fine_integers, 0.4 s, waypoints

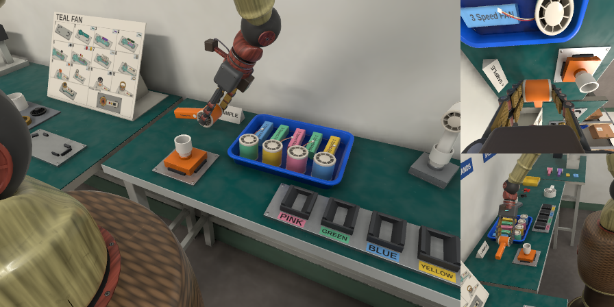R 591 96 94, 2 51 -86, -100 3 -1, 57. Camera -23 -287 515, 69 37 -62, 44 -89 -4
59093,9590,9409,-18894,19357,5116,5701

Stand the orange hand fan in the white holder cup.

54478,9672,18649,-21512,22146,765,4604
